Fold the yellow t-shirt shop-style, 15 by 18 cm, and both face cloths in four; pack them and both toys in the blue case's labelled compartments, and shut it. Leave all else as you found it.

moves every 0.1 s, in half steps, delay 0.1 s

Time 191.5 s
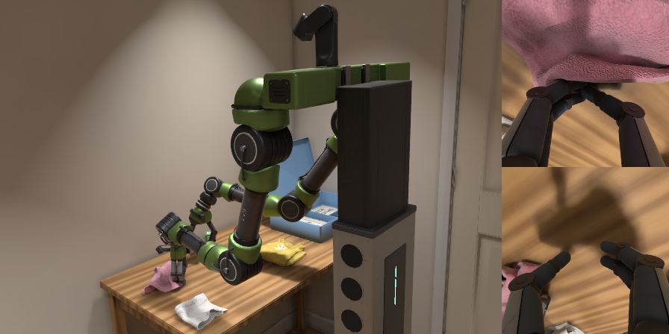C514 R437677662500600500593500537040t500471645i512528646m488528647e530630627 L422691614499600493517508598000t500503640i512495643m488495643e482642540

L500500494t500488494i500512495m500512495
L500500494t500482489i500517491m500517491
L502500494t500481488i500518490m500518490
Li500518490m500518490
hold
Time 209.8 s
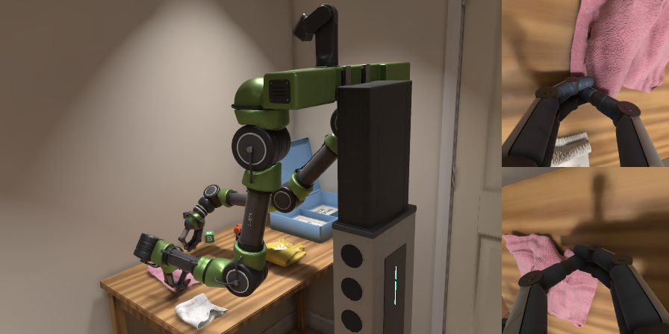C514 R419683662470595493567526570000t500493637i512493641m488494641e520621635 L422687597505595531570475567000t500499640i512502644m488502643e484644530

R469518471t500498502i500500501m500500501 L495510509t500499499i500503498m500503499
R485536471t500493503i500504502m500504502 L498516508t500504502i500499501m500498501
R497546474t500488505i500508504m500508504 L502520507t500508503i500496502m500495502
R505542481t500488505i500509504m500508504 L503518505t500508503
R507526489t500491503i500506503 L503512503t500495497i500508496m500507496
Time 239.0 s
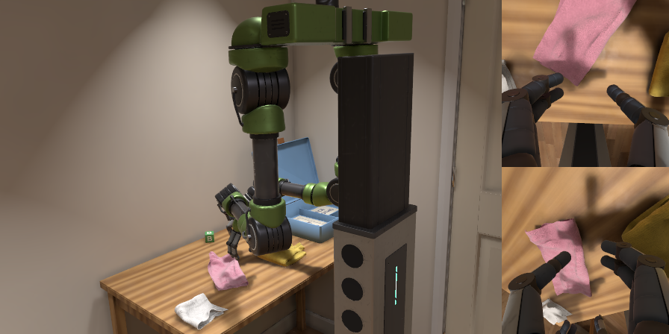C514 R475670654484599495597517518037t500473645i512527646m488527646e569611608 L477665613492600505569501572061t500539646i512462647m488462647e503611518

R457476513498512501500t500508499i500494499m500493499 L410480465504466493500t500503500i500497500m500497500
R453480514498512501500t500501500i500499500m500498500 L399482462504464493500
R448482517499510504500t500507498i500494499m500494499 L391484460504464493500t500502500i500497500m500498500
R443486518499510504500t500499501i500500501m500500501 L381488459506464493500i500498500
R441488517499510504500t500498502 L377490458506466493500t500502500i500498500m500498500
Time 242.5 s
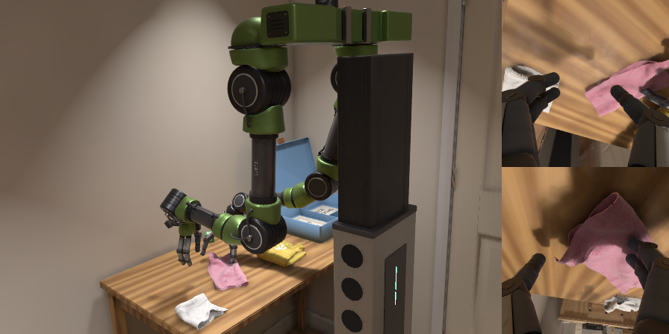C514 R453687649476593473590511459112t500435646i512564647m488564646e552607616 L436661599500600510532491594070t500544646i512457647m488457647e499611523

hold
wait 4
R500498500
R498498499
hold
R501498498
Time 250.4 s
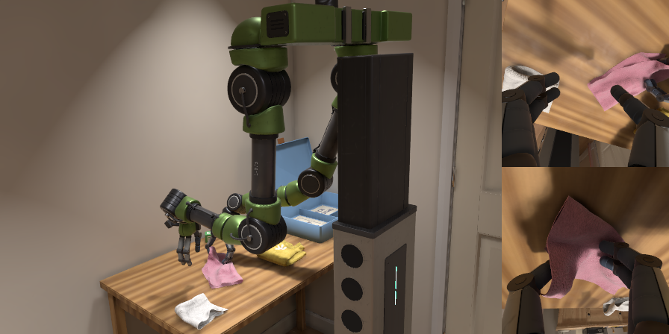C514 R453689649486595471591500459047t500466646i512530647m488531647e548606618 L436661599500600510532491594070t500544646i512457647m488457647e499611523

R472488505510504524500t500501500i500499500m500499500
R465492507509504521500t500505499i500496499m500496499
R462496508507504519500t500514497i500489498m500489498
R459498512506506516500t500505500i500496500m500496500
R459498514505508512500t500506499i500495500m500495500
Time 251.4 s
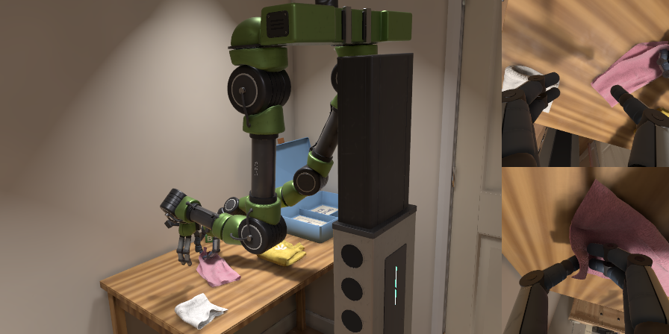C514 R437687654464591481586524455000t500497636i512508640m488508641e540602621 L436661599500600510532491594070t500544646i512457647m488457647e499611523

R462492519t500493506i500502503m500502503
R472480517t500492506i500503503m500503503
R487460517
R505442520502496501500t500496503i500502502m500502502
R517432521507490498500i500502501m500502501
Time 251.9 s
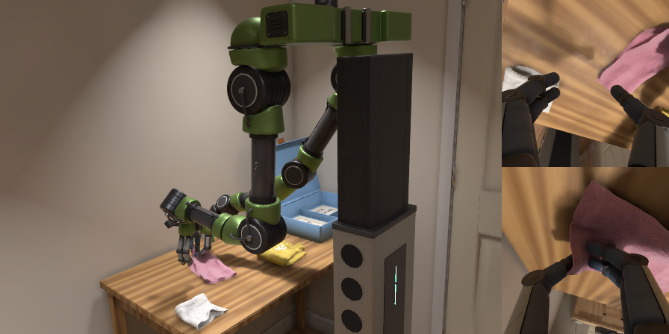C514 R430683658464591481586524455004t500489643i512510645m488511645e535599624 L436661599500600510532491594070t500544646i512457647m488457647e499611523

R526432526512480495500t500496501i500503501m500503501
R532438525517472492500t500495501i500504501m500504501
R537446525519468493500t500490501i500510501m500510501
R541452526519466491500t500489501i500511501m500511501
R547458525519464491500i500510501m500510501
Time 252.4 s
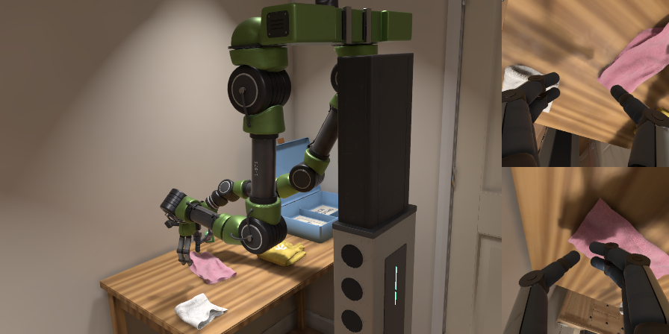C514 R436670663471595486593525473020t500481645i512517646m488517646e542602623 L436661599500600510532491594070t500544646i512457647m488457647e499611523

R555464526519464491500i500504500m500504500
R564472524521464491500t500495500i500505500m500505500
R568476523521464491500i500504500m500504500
R566484518517468492500
R556490515514474494500
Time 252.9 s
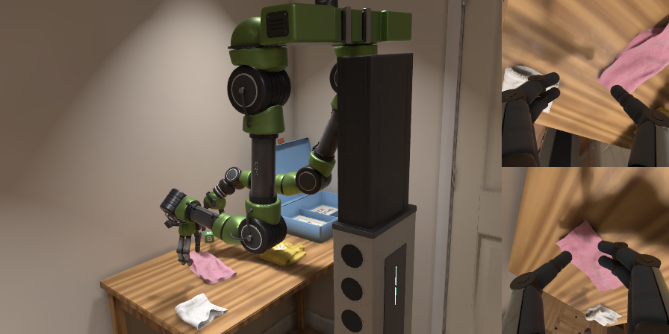C514 R449664669480598494598520502038t500472645i512527647m488527647e548605623 L436661599500600510532491594070t500544646i512457647m488457647e499611523

R539496509507484496500
hold
hold
hold
hold
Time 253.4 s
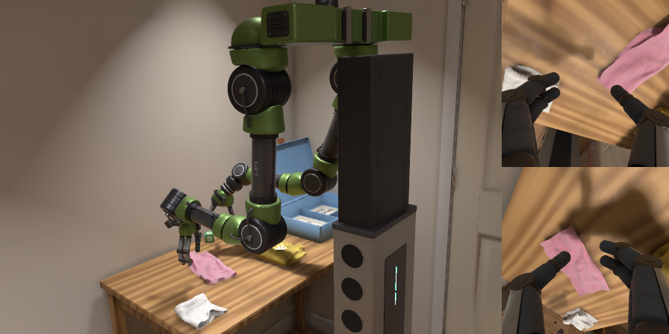C514 R455663671483598497598518512040t500471645i512527647m488527647e550605622 L436661599500600510532491594070t500544646i512457647m488457647e499611523

B501495500
B503483500
B506467500
B508454500
B509448499
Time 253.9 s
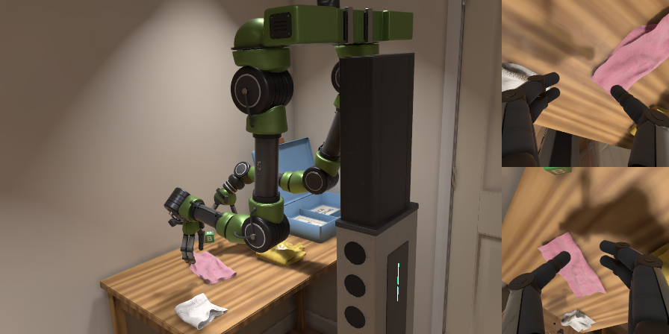C514 R460663680483599497598517512040t500471645i512527647m488527647e557605632 L442661608500599510531490594070t500544646i512457647m488457647e505611533

B509450499
B507460500
B504477500
hold
hold
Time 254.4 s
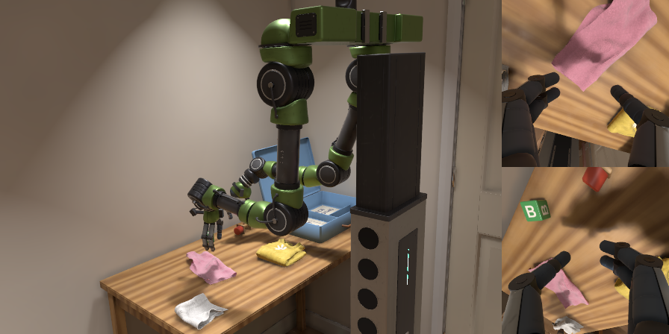C514 R472663697482598496598518512040t500471645i512527647m488528647e566605647 L453660625499600509532492594070t500544646i512457647m488457647e515611548

R496496491502500499500
hold
hold
hold
hold
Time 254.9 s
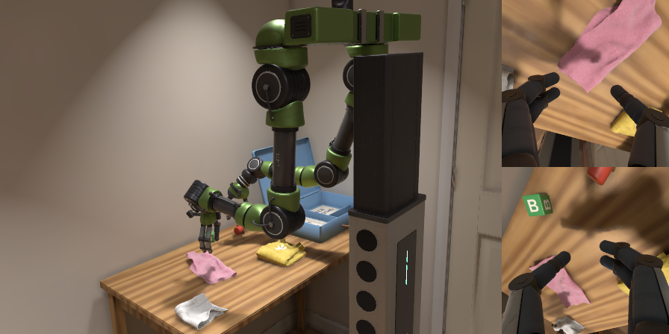C514 R471663695483598497598517512040t500471645i512527647m488528647e566605646 L452661624500600510532491594070t500544646i512457647m488457647e514611548

hold
hold
hold
hold
hold
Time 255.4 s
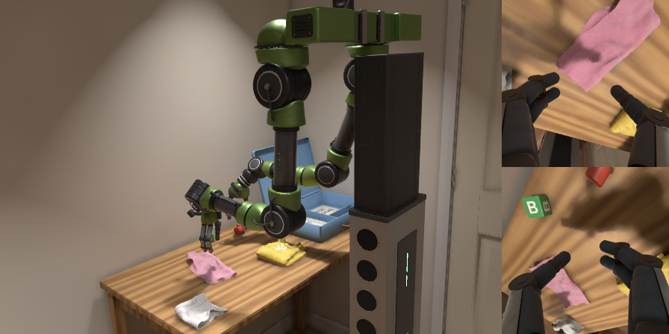C514 R470663695483598497598517512040t500471645i512527647m488528647e566605646 L452661623500600510532491594070t500544646i512457647m488457647e514611548

L500500506500494500500i500499500
L495504509498486499500t500502500i500498500m500498500
L490506514497476497500
L487510517497468497500t500503500i500498500m500497500
L486510521497464495500i500498500
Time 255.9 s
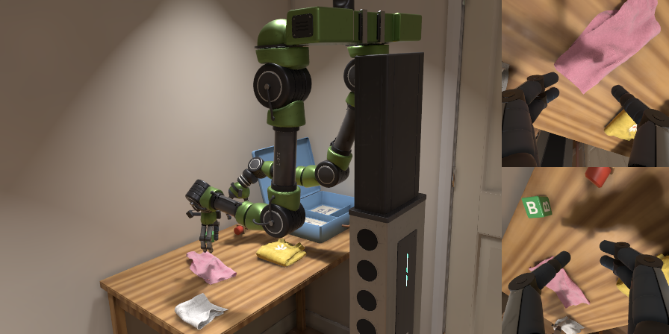C514 R471663695483598497598517512040t500471645i512527647m488528647e566605646 L450662626500600508520492598073t500546646i512456647m488456647e513611549

L486512521497462497500t500502500i500498500m500498500
L483510522497462497500i500498500
L484510520497462497500t500502500i500497500m500498500
L484510520497462495500i500498500
L486512521497462495500t500502500i500498500m500497500
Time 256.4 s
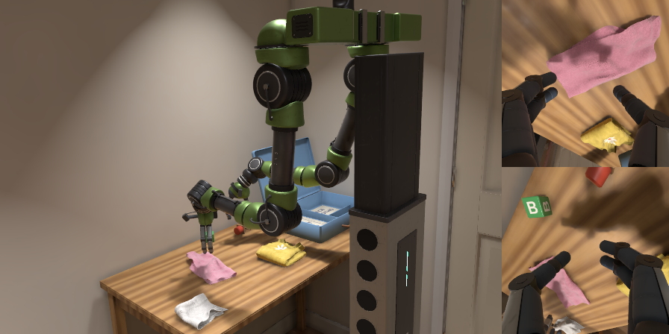C514 R471663695483598497598517512040t500471645i512527647m488528647e566605646 L447664630502600506492495599078t500548646i512453647m488453647e511611551

L485512523495462496500
L483510522495464496500t500502500i500497500m500497500
L484510520497464497500t500502500i500498500
L486510521497464497500t500502500i500498500
L487508517497470497500
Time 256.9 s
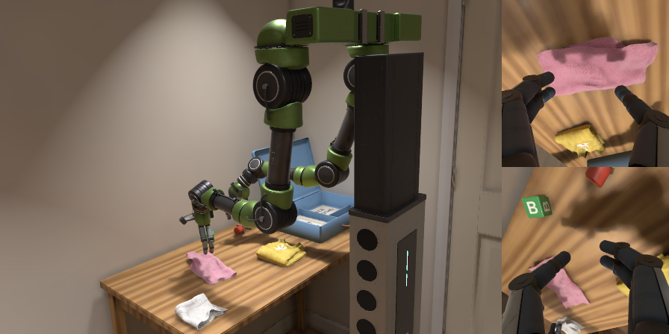C514 R471663695483598497598517512040t500471645i512527647m488528647e566605646 L443667635504600503465498593083t500551646i512450647m488450647e508610555

L492506512499476498500
L496504507
L499500502500494500500
hold
hold
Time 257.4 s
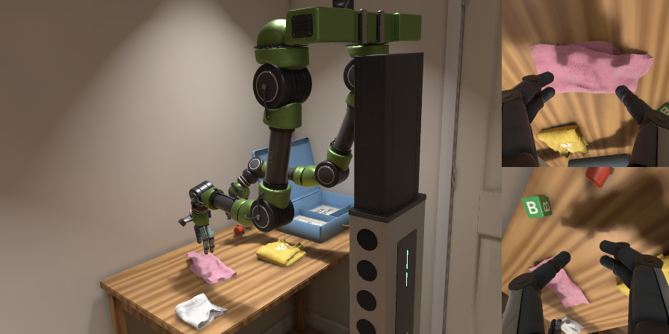C514 R471663695483598497598517512040t500471645i512527647m488528647e566605646 L442668637505600503455500589084t500551646i512450647m488450647e506610557

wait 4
L501500496
hold
hold
hold
L495500496504498495500
L488502492506498487500
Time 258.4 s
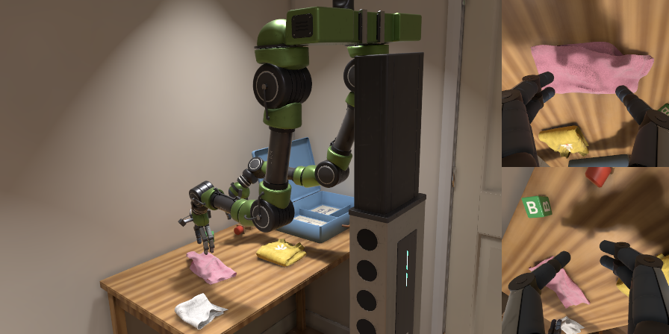C514 R471663695483598497598517512040t500471645i512527647m488528647e566605646 L442668637505600503455500589084t500551646i512450647m488450647e506610557

L478508488512496478500
L471512484516496471500
L468516481517496467500
L465518482517494467500
L467520483517494467500
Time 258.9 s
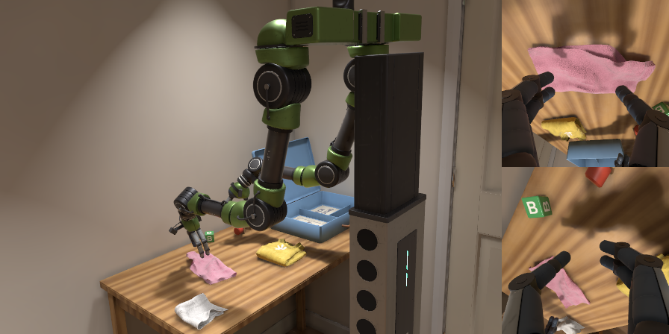C514 R471663695483598497598517512040t500471645i512527647m488528647e566605646 L436671634525596514452500588084t500551646i512450647m488450647e499609559

L469524485519494468500
L469526485521492468500
L470532488521490468500
L470536488519490468500
L472538490519490470500
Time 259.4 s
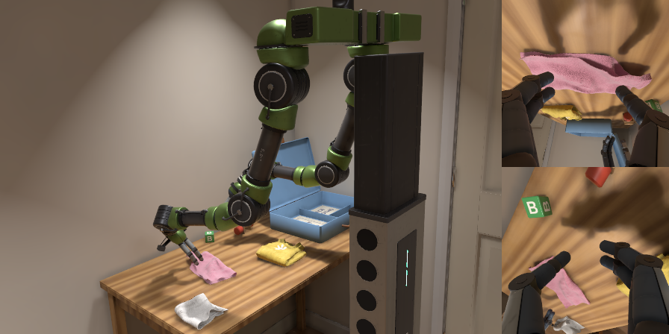C514 R471663695483598497598517512040t500471645i512527647m488528647e566605646 L430678632546584529447500585084t500551646i512450647m488450647e486605562

L475534491515492475500
L483526493511492482500
L491514493507496491500
L499504498503498497500
hold
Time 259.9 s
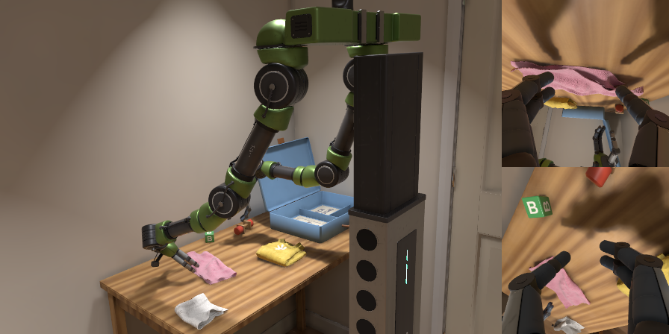C514 R470663695483598497598517512040t500471645i512527647m488528647e566605646 L426683631555574538443500582084t500551646i512450647m488450647e475600564

hold
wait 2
L502498499
L508492500497500503500
L517482505493502511500
L528472510486504519500
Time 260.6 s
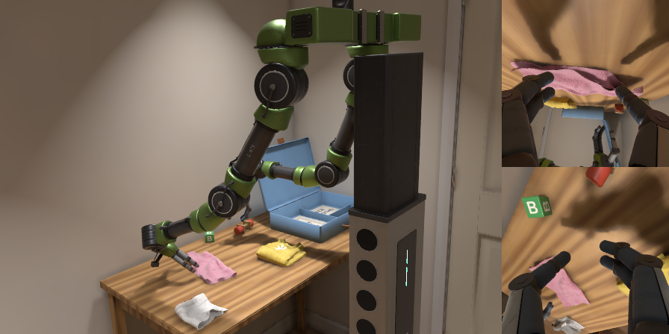C514 R470663695483598497598517512040t500471645i512527647m488528647e566605646 L426682631554575538443500582084t500551646i512450647m488450647e478601563

L541466516482504526500
L547468519479504532500
L550474522476504535500
L548480521476506535500
L546488523476506535500
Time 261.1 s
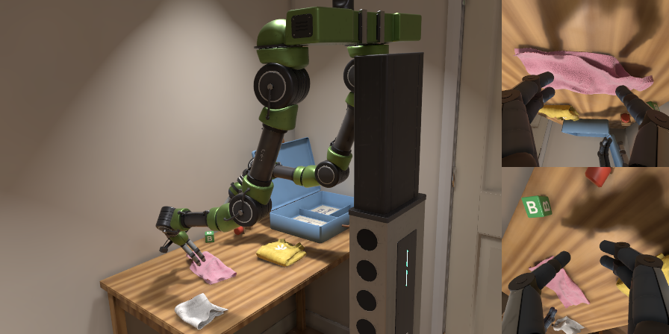C514 R471663695483598497598517512040t500471645i512527647m488528647e566605646 L434677634538590524445501584084t500551646i512450647m488450647e495608560

L546500523476506535500
L547516523476504535500
L547534523478504535500
L542556520480504534500
L531566517484502527500
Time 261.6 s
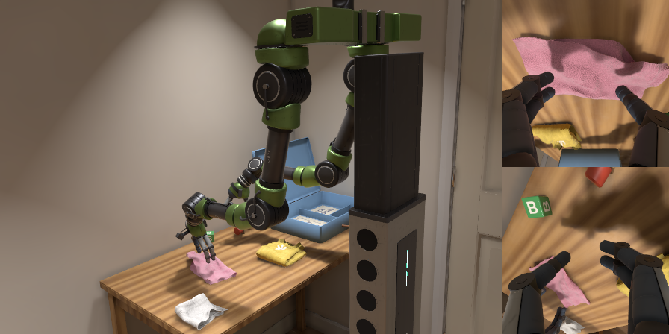C514 R471663695483598497598517512040t500471645i512527647m488527647e566605646 L443680639513599506448502585084t500551646i512450647m488450647e505610559

L518566509
L507548504
L502528499499500502500
hold
hold
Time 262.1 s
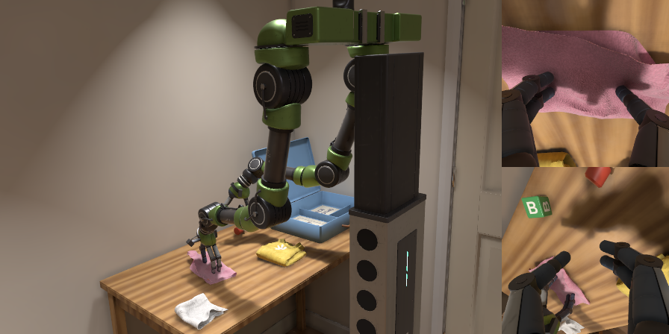C514 R471663695483598497598517512040t500471645i512527647m488528647e566605646 L446691641504600500448502586084t500551646i512450647m488450647e505609561

hold
hold
hold
hold
Lt500496500i500504500m500503500
Lt500484499i500513500m500512500
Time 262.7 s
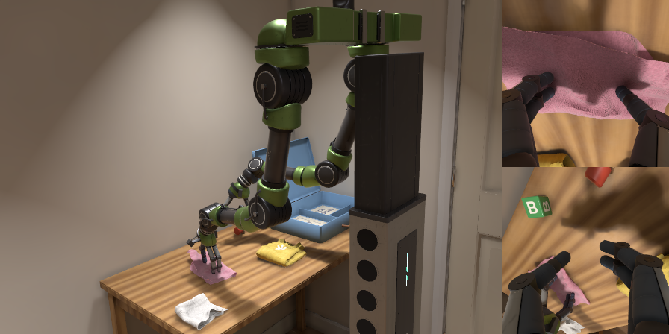C514 R471663695483598497598517512040t500471645i512527647m488528647e566605646 L446691641503600500448501586084t500551646i512450647m488450647e505609560

Lt500472497i500521499m500520499
Lt500473496i500521498m500521498
Li500517498m500516498
Lt500492499i500513499m500511499
Lt500498501
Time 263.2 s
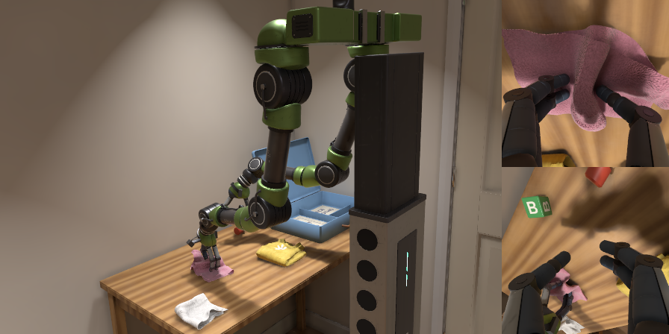C514 R471663695483598497598517512040t500471645i512527647m488528647e566605646 L446691640504600500448502586030t500521642i512474645m488474645e505609561

Lt500502501i500502500m500502500
Lt500511503i500491502m500491502
Lt500521503i500481502m500481502
Lt500522502i500479501m500480501
Lt500520500i500481500m500482499
